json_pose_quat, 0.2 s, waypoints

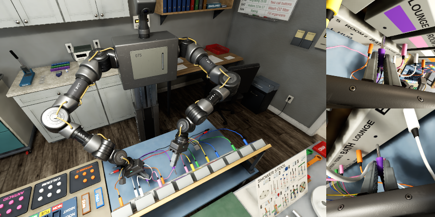R 542 -187 127, 29 52 -80, -21 -78 -58, 12. L 577 -39 226, 37 -47 -80, 32 -75 58, 12. Base. Camera 952 -230 944, -72 27 -64, 36 93 -1
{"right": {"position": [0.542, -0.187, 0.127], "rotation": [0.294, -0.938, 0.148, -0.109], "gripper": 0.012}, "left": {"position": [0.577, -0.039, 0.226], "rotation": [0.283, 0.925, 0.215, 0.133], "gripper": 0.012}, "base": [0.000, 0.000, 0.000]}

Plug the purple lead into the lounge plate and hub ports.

{"right": {"position": [0.551, -0.186, 0.123], "rotation": [0.293, -0.938, 0.150, -0.111], "gripper": 0.000}, "left": {"position": [0.585, -0.037, 0.220], "rotation": [0.284, 0.924, 0.217, 0.135], "gripper": 0.000}}
